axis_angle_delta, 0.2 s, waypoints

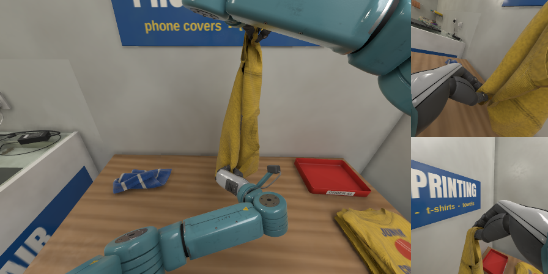R 612 -121 596, 80 -14 -58, 16 -89 42, 0, tips 15 38 125, 22 49 125, 4 45 124. L 564 -88 203, 88 -24 -42, -26 -97 0, 0, tips 16 -37 125, 22 -51 126, 5 -47 125. Base. Head 0 33. Camera 150 0 604, 84 0 -55, 0 -100 0

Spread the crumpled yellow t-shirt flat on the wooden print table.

right position: 0.0 0.0 0.1; rotation: 0.53 -0.77 -0.35 0.1; thumb: 0.5 3.8 -2.1; index: -0.4 -2.5 -1.4; middle: 0.2 -1.0 -0.6
left position: 0.0 0.0 0.1; rotation: -0.02 0.99 -0.15 0.1; thumb: 0.5 -3.8 -2.0; index: -0.5 2.6 -1.4; middle: 0.0 1.1 -0.7
head: 0.0 0.2
